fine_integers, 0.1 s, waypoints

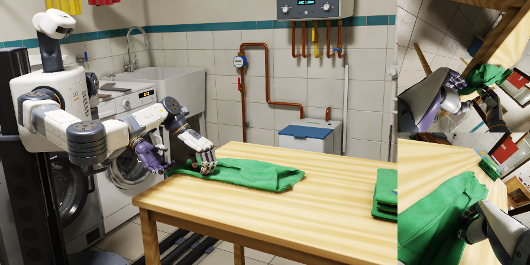R 581 -201 818, 0 0 -100, 96 -29 1, 19, tips 16 31 124, 21 64 125, 4 64 125, -13 60 122, -27 61 109. L 451 -97 829, 66 -70 27, -34 5 94, 38, tips 15 -20 124, 21 -73 125, 4 -74 125, -12 -74 122, -27 -76 109. Base. Camera 704 -1453 1314, -10 95 -28, 99 8 -7
58085,-20101,81809,25215,18634,10,1866,1550,3067,12404,2100,6428,12541,413,6437,12519,-1260,5980,12190,-2737,6117,10916,45121,-9696,82878,12938,3617,8288,3806,1502,-2033,12421,2128,-7325,12523,435,-7353,12492,-1222,-7358,12173,-2720,-7617,10900,0,0,0

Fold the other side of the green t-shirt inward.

58069,-20112,81710,25104,18820,20,1933,1552,2967,12429,2101,6374,12541,414,6516,12521,-1258,5926,12177,-2737,6133,10918,43194,-8251,83078,12978,3527,8365,3794,1492,-2045,12421,2129,-7412,12498,416,-7337,12550,-1219,-7364,12170,-2781,-7558,10916,-3,-1,-1
